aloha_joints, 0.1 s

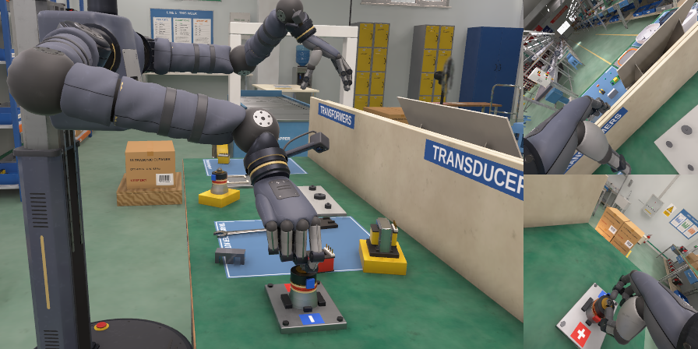R joints 59 78 -73 92 39 -72 95, 516 -596 62, 9 -7 -99, 38 -92 10, 7, tips 18 31 106, 18 61 108, 6 45 63, -10 43 56, -22 42 51. L joints 86 25 -62 92 54 -97 55, 616 88 284, 0 0 -100, -100 0 0, 96, tips 15 12 123, 21 -106 124, 4 -106 125, -13 -107 122, -28 -104 102. Torso joints 655. Base. Camera 464 -1218 358, -1 97 -24, 100 2 2
[1.501, 0.436, -1.087, 1.600, 0.934, -1.695, 0.964, 1.00, 0.015, 0.012, 0.123, 0.021, -0.106, 0.124, 0.004, -0.106, 0.125, -0.013, -0.107, 0.122, -0.028, -0.104, 0.102, 1.036, 1.365, -1.277, 1.605, 0.687, -1.255, 1.650, 0.08, 0.018, 0.031, 0.106, 0.018, 0.061, 0.108, 0.006, 0.045, 0.063, -0.010, 0.043, 0.056, -0.022, 0.042, 0.051, 0.655, 0.000, 0.000, 0.000]

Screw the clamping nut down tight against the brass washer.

[1.501, 0.436, -1.088, 1.599, 0.933, -1.694, 0.963, 1.00, 0.015, 0.012, 0.123, 0.021, -0.106, 0.124, 0.004, -0.106, 0.125, -0.013, -0.107, 0.122, -0.028, -0.104, 0.102, 0.998, 1.473, -1.276, 1.603, 0.824, -0.884, 1.246, 0.07, 0.018, 0.031, 0.106, 0.018, 0.061, 0.108, 0.006, 0.044, 0.069, -0.010, 0.041, 0.059, -0.021, 0.039, 0.055, 0.655, 0.000, 0.000, 0.000]
